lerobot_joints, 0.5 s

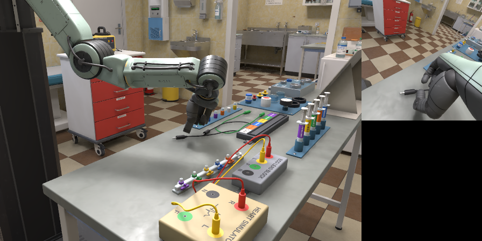R joints -28 30 63 40 -108 -79, 453 339 33, -27 -13 -95, -50 86 3, 9, tips 22 37 129, 23 76 131, 8 53 90, -13 49 80. Torso joints 677. Base. Camera 1053 -318 375, -66 68 -33, 72 70 1
{"j1.pos": -27.9, "j2.pos": 30.3, "j3.pos": 63.1, "j4.pos": 40.1, "j5.pos": -108.0, "j6.pos": -78.8, "grip.pos": 8, "thumb_x.pos": 22.4, "thumb_y.pos": 36.7, "thumb_z.pos": 128.6, "index_x.pos": 23.4, "index_y.pos": 76.5, "index_z.pos": 130.9, "middle_x.pos": 8.2, "middle_y.pos": 52.6, "middle_z.pos": 89.6, "ring_x.pos": -13.4, "ring_y.pos": 48.7, "ring_z.pos": 79.9, "t1.pos": 677.2, "forward.pos": 0.0, "left.pos": 0.0, "turn_left.pos": 0.0}

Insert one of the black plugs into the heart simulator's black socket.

{"j1.pos": -30.1, "j2.pos": 37.5, "j3.pos": 49.1, "j4.pos": 36.2, "j5.pos": -111.3, "j6.pos": -89.3, "grip.pos": 7, "thumb_x.pos": 22.5, "thumb_y.pos": 36.7, "thumb_z.pos": 128.6, "index_x.pos": 23.3, "index_y.pos": 76.4, "index_z.pos": 130.8, "middle_x.pos": 8.2, "middle_y.pos": 52.8, "middle_z.pos": 89.4, "ring_x.pos": -13.4, "ring_y.pos": 48.7, "ring_z.pos": 80.0, "t1.pos": 677.2, "forward.pos": -0.1, "left.pos": 0.0, "turn_left.pos": 0.0}
